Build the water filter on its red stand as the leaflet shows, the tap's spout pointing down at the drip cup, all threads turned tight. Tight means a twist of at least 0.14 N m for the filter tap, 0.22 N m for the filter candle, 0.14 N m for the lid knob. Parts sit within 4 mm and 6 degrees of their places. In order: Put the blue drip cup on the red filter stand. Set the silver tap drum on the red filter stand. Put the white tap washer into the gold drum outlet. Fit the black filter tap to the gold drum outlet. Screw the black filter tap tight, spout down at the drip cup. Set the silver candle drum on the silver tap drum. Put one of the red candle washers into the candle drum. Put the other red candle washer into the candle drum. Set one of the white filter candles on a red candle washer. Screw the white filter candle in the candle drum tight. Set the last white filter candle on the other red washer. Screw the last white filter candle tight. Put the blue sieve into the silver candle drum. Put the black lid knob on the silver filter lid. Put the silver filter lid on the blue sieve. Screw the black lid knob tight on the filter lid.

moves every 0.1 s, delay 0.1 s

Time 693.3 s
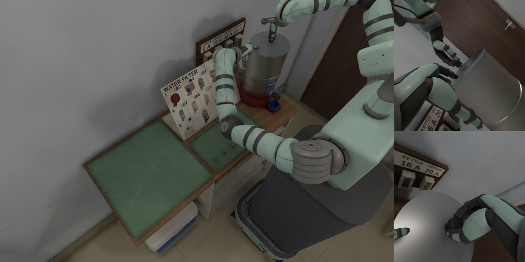C557 R586667489500600499527501596024t513521604i518557605m503558605e653608464 L563682471541582540441557443061t512511603i513410603m506464562e535684374

hold
Rt502516496i499489497
Rt502514496i499490497
Rt502513497m500496499 Li500504501
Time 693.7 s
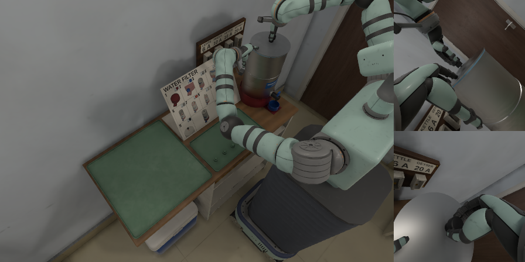C557 R587667489500600500531500595024t513521604i518557605m504558605e653608464 L563682471541582540441557443061t512511603i513411604m506464562e535684374

R500499499i499491498m500497499
Rt502512497i499492498
hold
Rt502511497
Ri499492498
Li501504501
R500499499500499500500t501508499i499495499m500498500
R500499499500496500500t500502500i500499500m500499500
